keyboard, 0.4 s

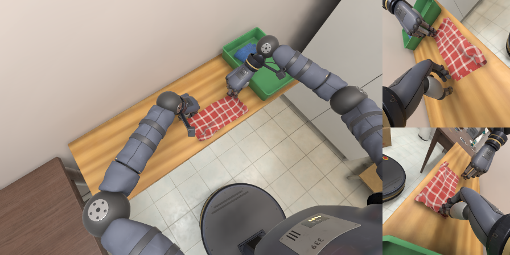R 179 719 412, 0 100 0, -82 0 -58, 0, tips 16 45 125, 24 47 125, 7 50 126, -10 43 56, -22 42 51. L -30 709 307, -27 96 2, -78 -21 -59, 20, tips 15 -29 124, 24 -64 126, 6 -64 125, -10 -40 66, -21 -39 60. Base. Camera 751, -1 94 34, 100 1 0

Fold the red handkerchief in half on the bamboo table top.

R> a2 f7 s1 L> d4 f9 w4
